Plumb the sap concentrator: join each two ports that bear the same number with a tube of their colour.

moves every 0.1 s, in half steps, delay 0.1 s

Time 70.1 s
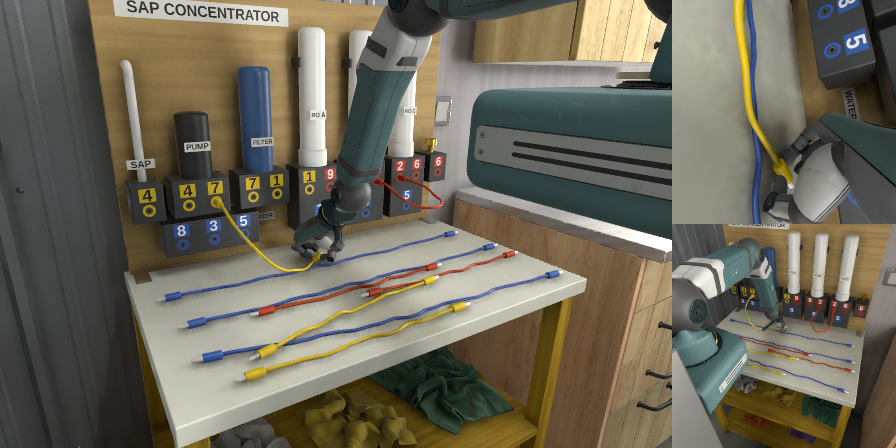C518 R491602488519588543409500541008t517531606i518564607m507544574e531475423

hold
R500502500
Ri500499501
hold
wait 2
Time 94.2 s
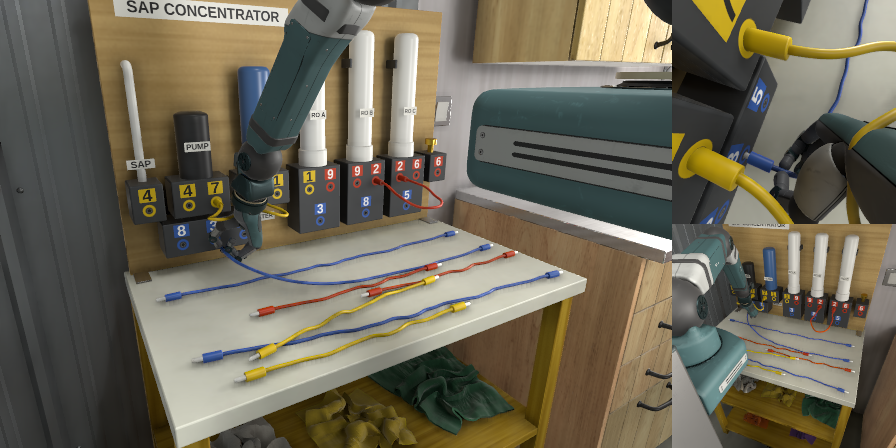C518 R442585459418557508557576531000t517536606i519554608m507543574e513468406

R493498509i500495499
R490498513i500495499
R489498515i500498499
R488496518500502500500t500504499i501497498m500500499
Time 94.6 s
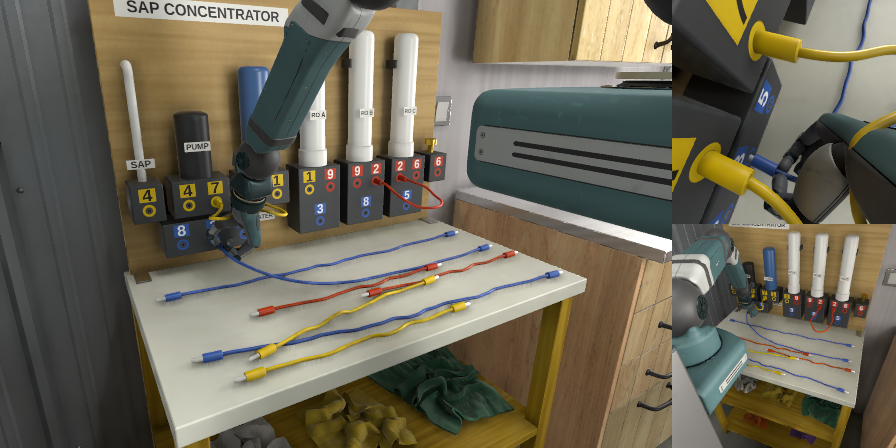C518 R441585460419558508557576531000t518532606i519551608m507543574e513469406

R486494523t500508497i501494496m500500497
R482494525t501511495i502491494
R482494523t501509496m500500497
R483492520i502490495m500500497
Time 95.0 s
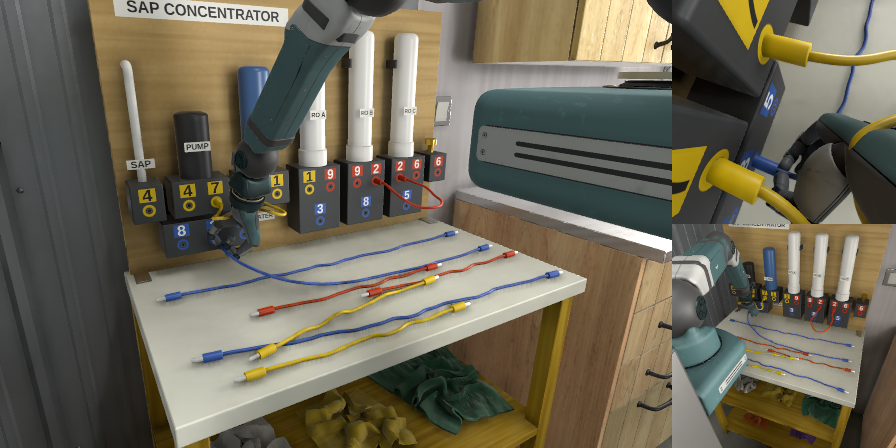C518 R440585462419558508557576530000t518536605i519552607m507543571e513471407

Rm500500497
R488496514m500500497
R493498505m500500497
R497498499t501509496m500500497
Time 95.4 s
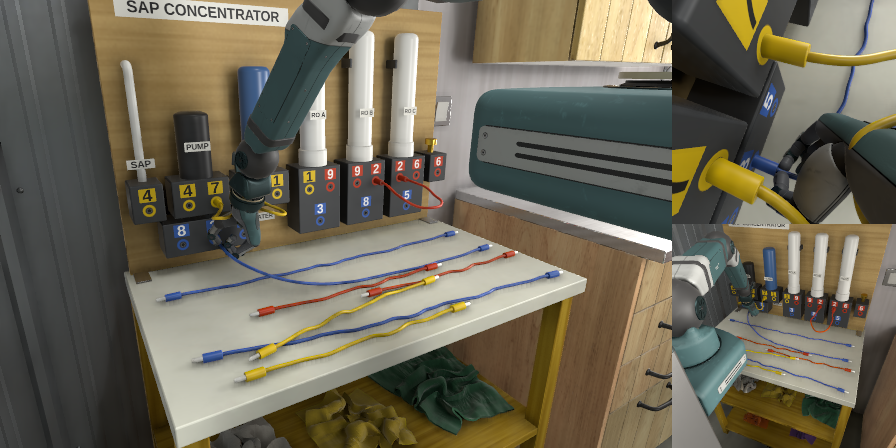C518 R441585462418557509557576531000t518535606i519552607m507543567e513470407

R497498493m500500497
R497498493i502489494m500500497
R498498496499498498500
R498498496t501507497i502492495m500501498
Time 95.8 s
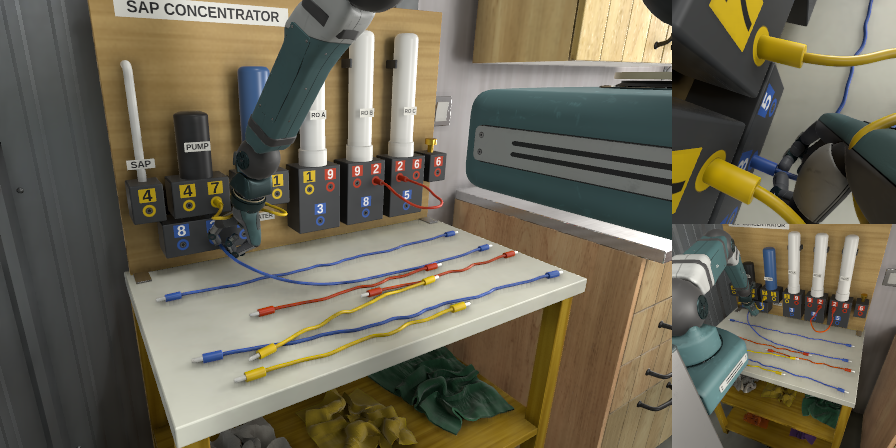C518 R441585462419557508557576531000t518535606i520551608m507543564e513469407

Rt500506497i501493496
R497500497t501507497i502492495
Rt501508496i502491494m500501499
Rt501509496i502490494
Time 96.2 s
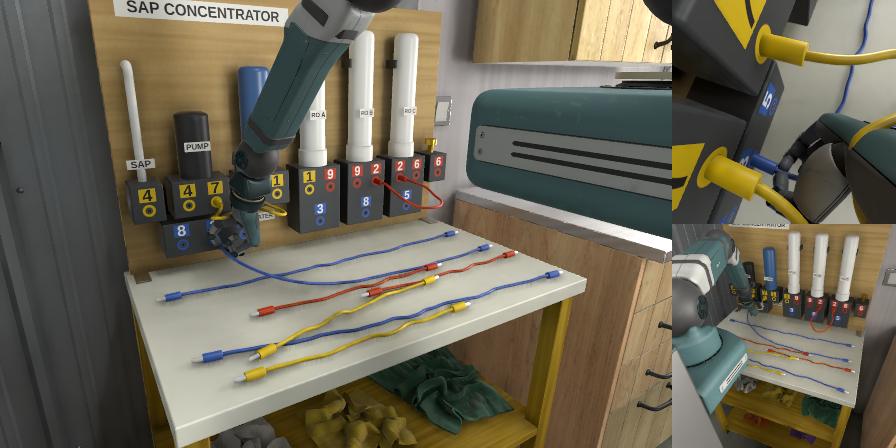C518 R440585461419558508557576531000t518535606i519552608m507545563e513469406

Rt501510495
R501498497t501508496i502492495m500500502
R502498499t500502499i500501498m500499506
R506496498500500500500t500497500i499509500m499499510
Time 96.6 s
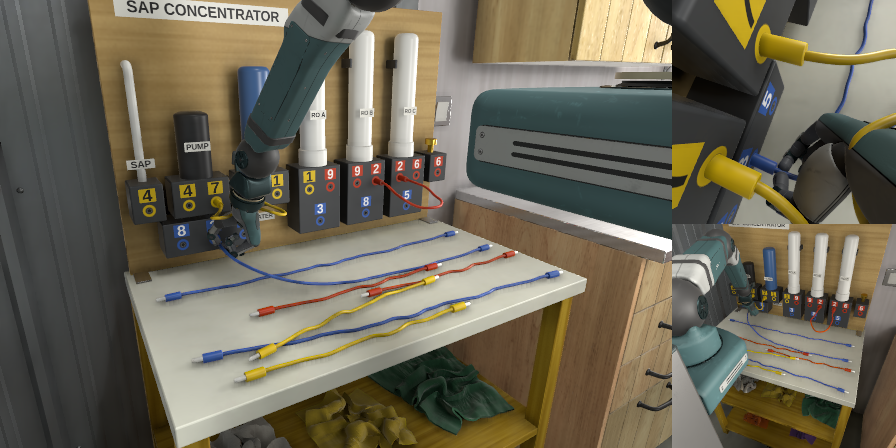C518 R440585461419557508557576531000t518536606i519553608m507544566e513469406

R512492497t500495501i499511500m499500506
R528486488500502500500i499510500m500500503
R540482477i499505500m500500502
R548484454t500499500m500500502
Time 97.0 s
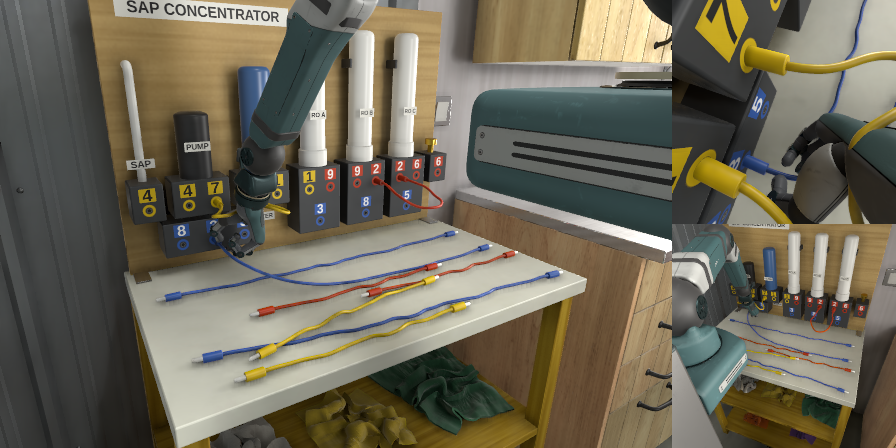C518 R445582458418557509557576531008t518531607i518564608m506544571e514462406

R553488430499496498500m500500503
R553492415499494498500i500499500
R553494410500492500500
R556496422502488499500m500500501
